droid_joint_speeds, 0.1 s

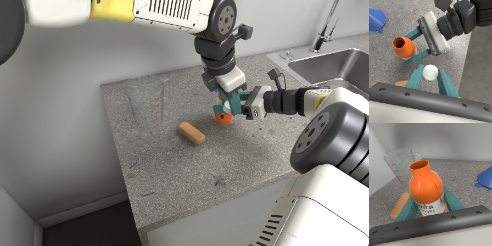R joints 15 58 8 62 54 72 64, 783 -51 999, 14 90 -41, 99 -16 0, 56. L joints -26 30 -4 86 -1 46 156, 681 -90 1084, 30 -23 -92, -70 -71 -5, 36. Camera 180 -138 1485, 68 24 -70, 35 -94 2

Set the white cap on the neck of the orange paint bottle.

[0.13, -0.26, 0.03, 0.51, -0.10, 0.12, -0.32, 0.56, -0.07, 0.06, -0.08, -0.46, -0.08, 0.45, 0.05, 0.75]
